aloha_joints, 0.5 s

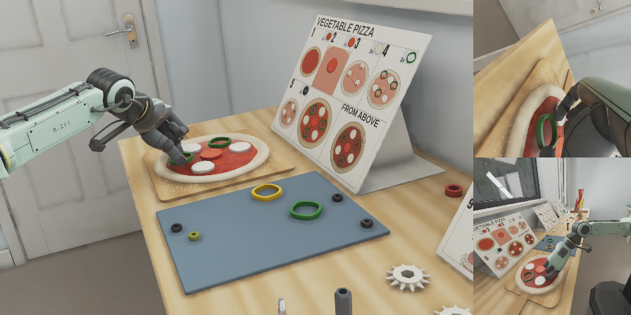R joints -8 4 93 14 -50 -68, 644 108 889, 49 -29 -83, 50 87 0, 28, tips 22 24 129, 22 89 131, 8 53 80, -14 50 70. Torso joints 775. Base. Camera 103 -758 1299, 57 72 -39, 75 -66 -12
[-0.144, 0.068, 1.624, 0.249, -0.876, -1.186, 0.24, 0.022, 0.024, 0.129, 0.022, 0.089, 0.131, 0.008, 0.053, 0.080, -0.014, 0.050, 0.070, 0.775, 0.000, 0.000, 0.000]

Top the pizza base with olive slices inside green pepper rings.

[-0.144, 0.064, 1.608, 0.261, -0.848, -1.200, 0.11, 0.022, 0.028, 0.128, 0.023, 0.084, 0.130, 0.008, 0.053, 0.079, -0.014, 0.050, 0.070, 0.775, 0.000, 0.000, 0.000]
